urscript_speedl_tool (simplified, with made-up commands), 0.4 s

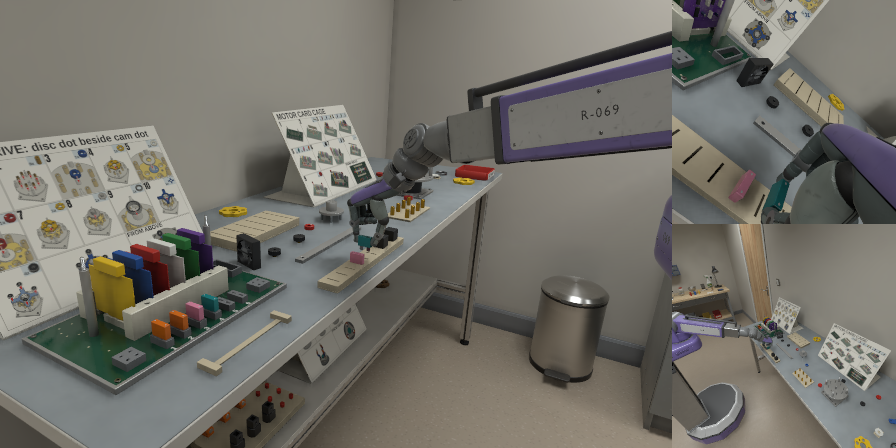R 66 334 915, 1 100 0, -86 0 51, 7, tips 15 26 122, 16 65 123, 7 33 77, -8 29 71, -16 30 60. Base. Camera 394, 1 32 95, 100 -2 0

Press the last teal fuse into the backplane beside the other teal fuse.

speedl(in_tool([0.120, 0.037, -0.111, 0.00, 0.00, 0.00]), a=5)
rq_move(255)
set_thumb([0.000, 0.000, 0.000])
set_index([0.000, 0.000, 0.000])
set_middle([-0.001, -0.001, -0.009])
set_ring([0.000, -0.001, -0.008])
set_little([-0.001, 0.001, -0.003])
set_base([0.000, 0.000, 0.000])
